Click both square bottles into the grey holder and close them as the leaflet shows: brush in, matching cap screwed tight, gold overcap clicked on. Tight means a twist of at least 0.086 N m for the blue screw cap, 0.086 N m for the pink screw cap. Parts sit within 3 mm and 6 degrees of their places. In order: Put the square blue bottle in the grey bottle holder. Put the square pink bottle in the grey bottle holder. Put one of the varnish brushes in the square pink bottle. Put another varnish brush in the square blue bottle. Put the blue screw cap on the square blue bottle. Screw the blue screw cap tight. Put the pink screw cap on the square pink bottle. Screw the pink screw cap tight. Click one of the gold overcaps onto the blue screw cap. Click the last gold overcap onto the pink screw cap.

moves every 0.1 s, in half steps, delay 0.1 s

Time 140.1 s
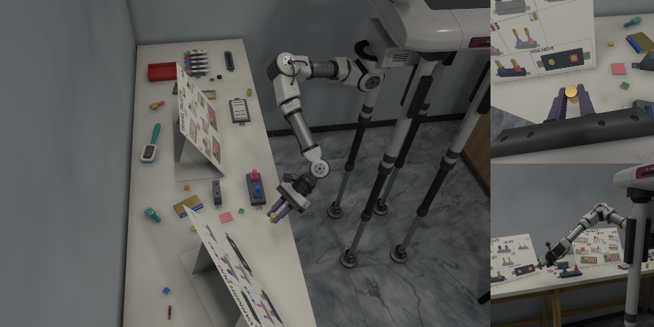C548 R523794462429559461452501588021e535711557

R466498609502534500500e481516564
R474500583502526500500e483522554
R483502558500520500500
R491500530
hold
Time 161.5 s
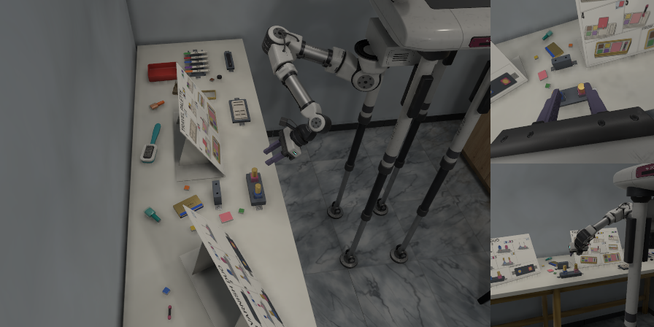C548 R522780512425565494492500600045e532712594

hold
hold
hold
hold
hold
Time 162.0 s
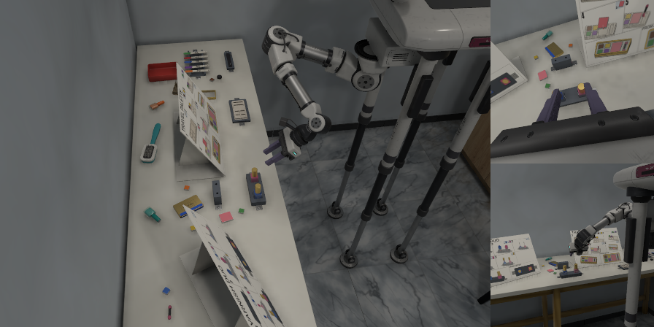C548 R522780512425565494492500600045e532712594

hold
hold
hold
hold
hold
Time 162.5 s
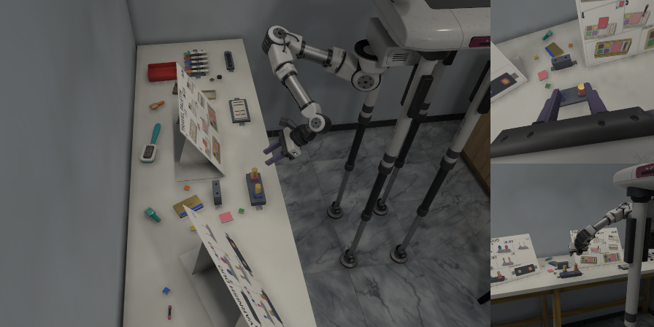C548 R522780512425565494492500600045e532712594

done
